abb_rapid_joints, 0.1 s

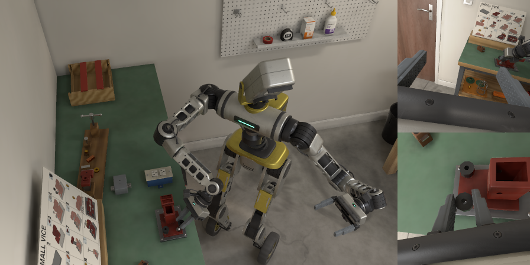R joints 93 7 -112 92 -128 90 121, 524 -51 65, 61 -35 -71, -50 -87 0, 26. L joints -18 36 67 112 -62 80 -50, 326 445 250, 82 -57 -7, -58 -81 -4, 110. Torso joints 418. Base. Camera 1241 494 1497, -59 -38 -71, -55 84 0
T_ROB_R: MoveAbsJ [92.8,7.4,-111.9,92.1,-128.3,90.1,121.4], vmax, fine, tool0;
T_ROB_R: g_MoveTo 26.2;
T_ROB_L: MoveAbsJ [-18.2,35.9,66.9,111.8,-62.2,80.3,-50.4], vmax, fine, tool0;
T_ROB_L: g_MoveTo 110.0;
Set_torso [417.6];
Set_base [0.0,0.0,0.0];

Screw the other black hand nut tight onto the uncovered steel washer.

T_ROB_R: MoveAbsJ [92.4,8.0,-112.4,90.6,-129.0,88.5,120.2], vmax, fine, tool0;
T_ROB_R: g_MoveTo 15.4;
Set_base [-0.1,0.1,0.0];
